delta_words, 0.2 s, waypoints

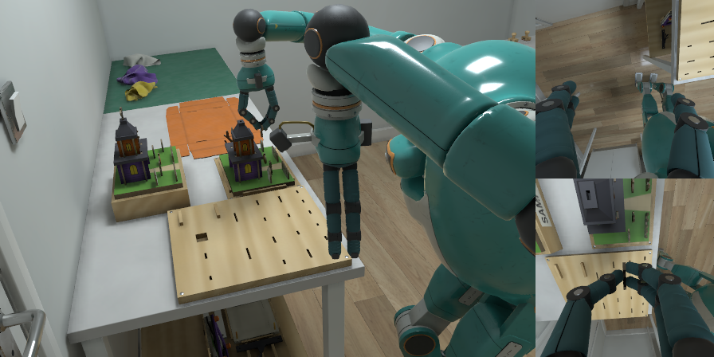R -50 444 1103, 3 100 -1, 97 -3 23, 0, tips 0 -9 145, 12 8 146, -12 7 146. L 68 359 548, 0 100 0, 1 0 100, 126, tips 0 75 145, 12 -74 147, -12 -74 147. Base. Camera 631, -4 48 88, 100 7 0

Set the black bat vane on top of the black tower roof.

R left 25 up 17 away 37 tipaway 0t500508496i500494498m500493497 B500500500
